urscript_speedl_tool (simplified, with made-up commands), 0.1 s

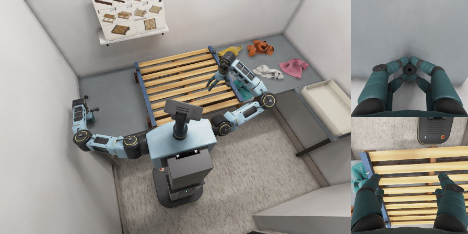R 291 930 731, 0 100 0, -96 0 -26, 112, tips 19 -66 131, 19 66 131, -19 66 131, -19 -66 131. L -602 1209 612, -5 100 -2, 39 0 -92, 0, tips 19 8 130, 19 -8 130, -19 -6 130, -19 7 130. Base. Camera 1245, 2 88 47, 100 -2 0

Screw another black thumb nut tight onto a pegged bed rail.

right: speedl(in_tool([0.000, 0.000, 0.000, 0.00, 0.00, 0.00]), a=5)
right: rq_move(0)
right: set_thumb([0.000, 0.000, 0.000])
right: set_index([0.000, 0.000, 0.000])
right: set_middle([0.000, 0.000, 0.000])
right: set_ring([0.000, 0.000, 0.000])
left: speedl(in_tool([0.166, 0.113, -0.142, 0.00, -0.01, -0.57]), a=5)
left: rq_move(255)
left: set_thumb([0.000, 0.000, 0.000])
left: set_index([0.000, -0.001, 0.011])
left: set_middle([0.000, 0.000, 0.000])
left: set_ring([0.000, 0.000, 0.000])
set_base([0.000, 0.000, 0.00])
